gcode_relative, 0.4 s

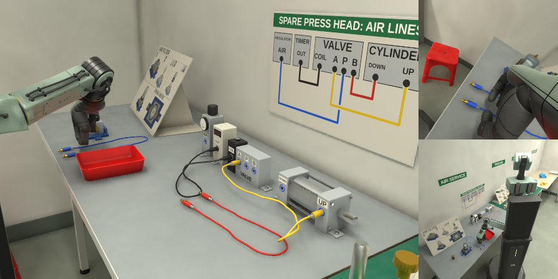R 61 321 42, -7 -8 -99, -68 73 -1, 10, tips 22 36 129, 23 77 130, 8 52 89, -13 49 80. Base. Camera 741 -623 455, -26 90 -34, 96 28 0

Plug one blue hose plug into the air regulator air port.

G91 G1 X-6.8 Y-1.7 Z-7.2 A0.0 B-0.2 C0.6 S9.5
